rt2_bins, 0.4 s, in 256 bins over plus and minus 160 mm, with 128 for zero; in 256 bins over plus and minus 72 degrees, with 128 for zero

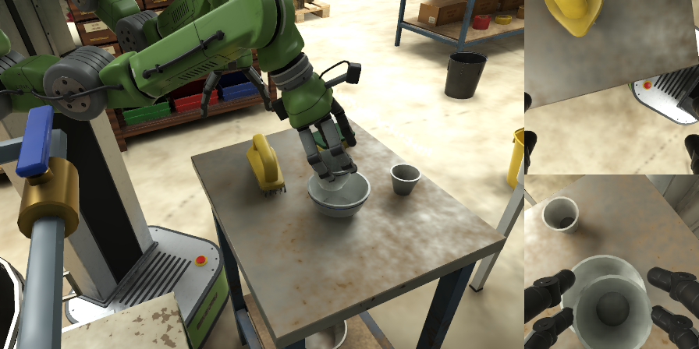R 653 -54 927, 46 9 -88, 21 -98 0, 58, tips 18 -37 146, 18 37 147, -18 40 147, -18 -40 147. L 369 126 894, 2 -7 -100, -88 -48 2, 126, tips 18 74 147, 18 -74 147, -18 -74 147, -18 74 147. Camera 755 -563 1284, -35 72 -60, 92 38 -8

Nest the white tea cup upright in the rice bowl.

0 132 135 128 128 128 128 137 128 128 128 128 128 128 128 126 127 128 129 128 128 128 128 128 128 128 0 128 128 128 128 128 128 128 128 128 128 128 128
